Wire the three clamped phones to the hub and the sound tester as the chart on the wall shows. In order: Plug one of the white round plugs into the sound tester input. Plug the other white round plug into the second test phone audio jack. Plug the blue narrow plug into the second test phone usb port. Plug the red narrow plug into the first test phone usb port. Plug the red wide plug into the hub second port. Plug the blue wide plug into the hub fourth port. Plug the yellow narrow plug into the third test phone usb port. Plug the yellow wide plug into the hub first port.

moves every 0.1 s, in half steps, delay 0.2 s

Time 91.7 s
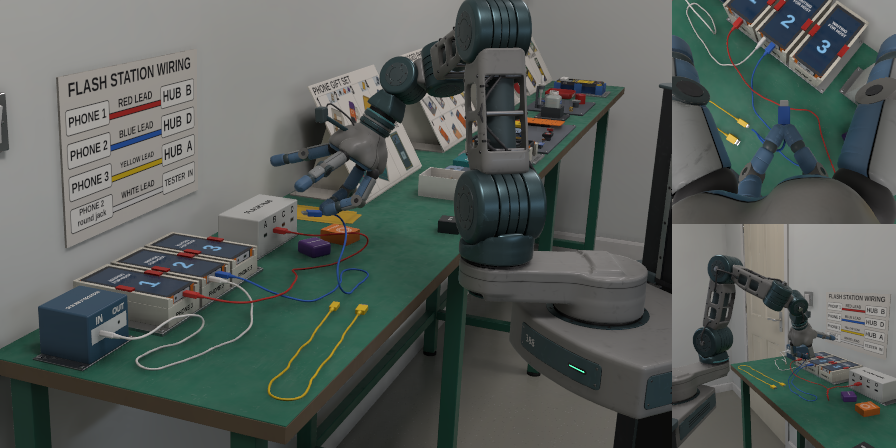C516 R503616687449585486541538583116t500374636i628500634m500509653r491500653e564533641

R511518605503538495500
R509524606501538494500
R504530606501538494500
R499540603501538494500
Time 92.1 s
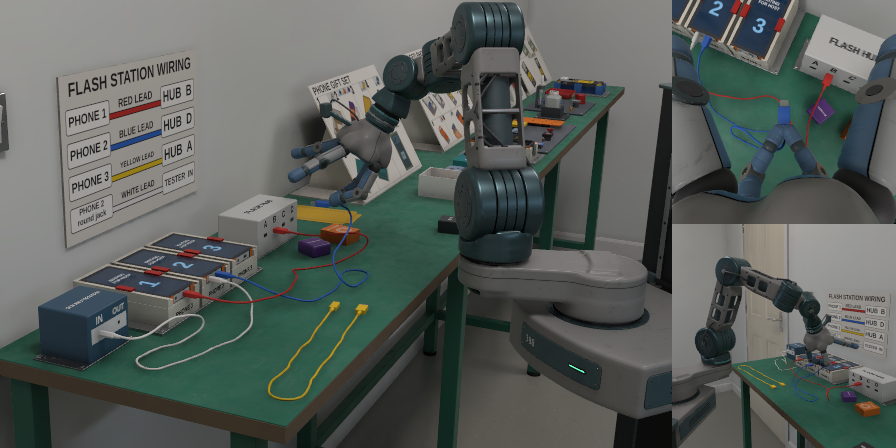C516 R506618710450587501563536569116t500374636i628500634m500509653r491500653e564535652

R493548597500538496500
R486556585502530496500
R480558573502522496500
R477552549503512499500
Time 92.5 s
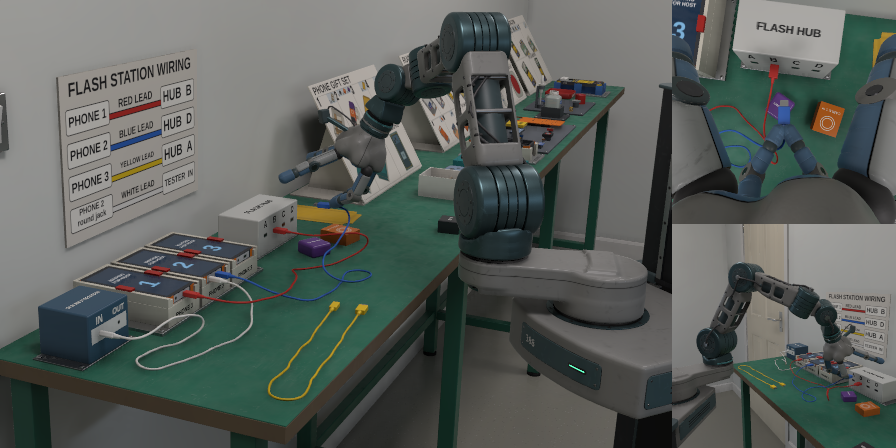C516 R507626732456589513581533548116t500374636i628500634m500509653r491500653e561541664

R480540530
R485526512
R491514504
hold
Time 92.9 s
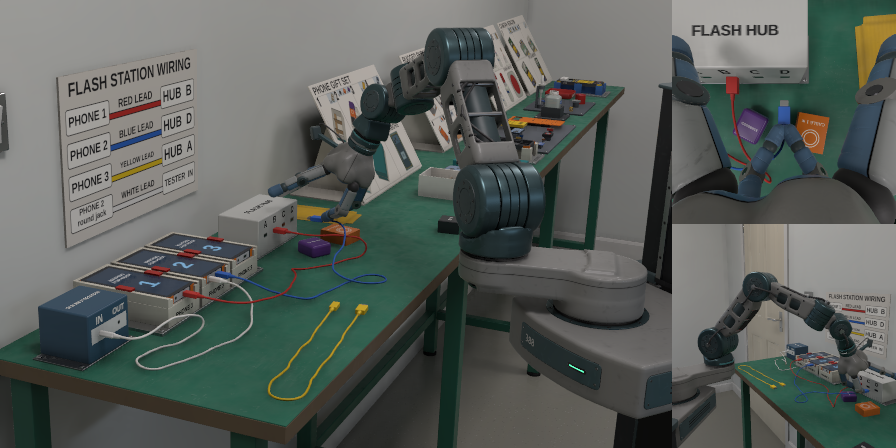C516 R503637744459589517586532540116t500374636i628500634m500509653r491500653e557548674

hold
hold
hold
R495500502
R487500504
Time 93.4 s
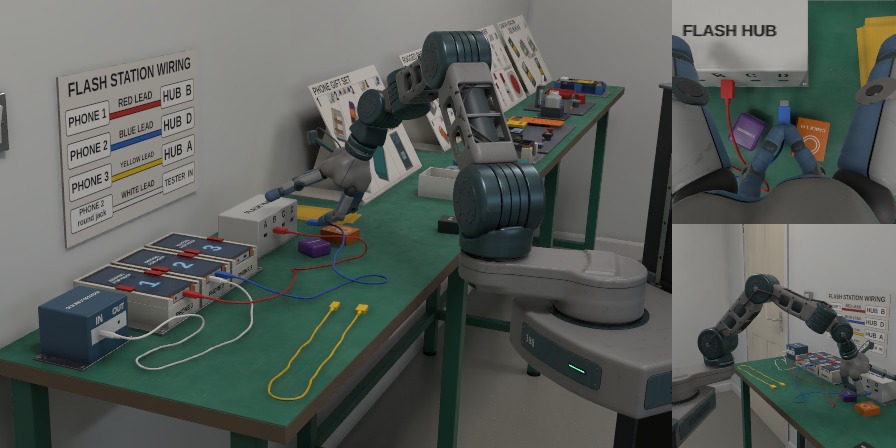C516 R502639744458589518586532540116t500374636i628500634m500509653r491500653e556549675

R478502507
R473502509
R475500510
R478498509
